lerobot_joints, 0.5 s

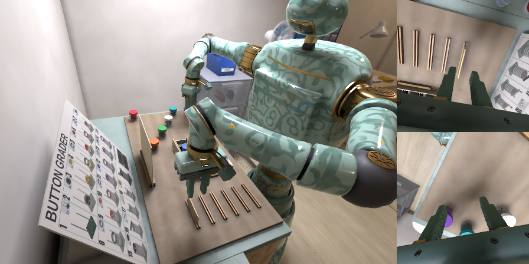R joints 113 86 -114 140 -127 99 -107, 315 -334 89, 0 1 -100, 76 65 1, 58. L joints 95 32 -84 90 125 -115 2, 531 157 130, 0 0 -100, 100 -7 0, 26. Torso joints 305. Base. Camera 729 470 552, -42 -72 -55, -89 45 9
{"right_j1.pos": 113.5, "right_j2.pos": 85.8, "right_j3.pos": -114.4, "right_j4.pos": 140.0, "right_j5.pos": -126.7, "right_j6.pos": 99.1, "right_j7.pos": -106.8, "right_grip.pos": 53, "left_j1.pos": 95.1, "left_j2.pos": 32.3, "left_j3.pos": -84.4, "left_j4.pos": 90.1, "left_j5.pos": 125.1, "left_j6.pos": -114.9, "left_j7.pos": 1.5, "left_grip.pos": 23, "t1.pos": 305.0, "forward.pos": 0.0, "left.pos": 0.0, "turn_left.pos": 0.0}

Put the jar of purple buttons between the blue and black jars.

{"right_j1.pos": 112.9, "right_j2.pos": 97.3, "right_j3.pos": -112.0, "right_j4.pos": 136.5, "right_j5.pos": -129.3, "right_j6.pos": 103.7, "right_j7.pos": -123.3, "right_grip.pos": 53, "left_j1.pos": 95.1, "left_j2.pos": 32.3, "left_j3.pos": -84.4, "left_j4.pos": 90.1, "left_j5.pos": 125.1, "left_j6.pos": -115.0, "left_j7.pos": 1.5, "left_grip.pos": 23, "t1.pos": 305.0, "forward.pos": 0.0, "left.pos": 0.0, "turn_left.pos": 0.0}
